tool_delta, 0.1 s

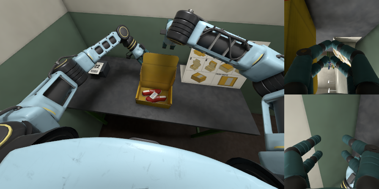R 135 258 483, 10 53 84, -12 85 -52, 39, tips 19 -28 131, 19 28 131, -19 29 131, -19 -28 131. L 47 420 476, 69 71 -12, 17 0 99, 0, tips 18 6 132, 19 -7 132, -19 -12 131, -19 5 131. Base. Camera 586, 0 87 50, 100 0 0

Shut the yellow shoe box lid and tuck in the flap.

R473513465504505496501t500500500i500500500m500500500r500499500 L500500500500500500500t500495498i500507497m500504499r500495498 B500500500
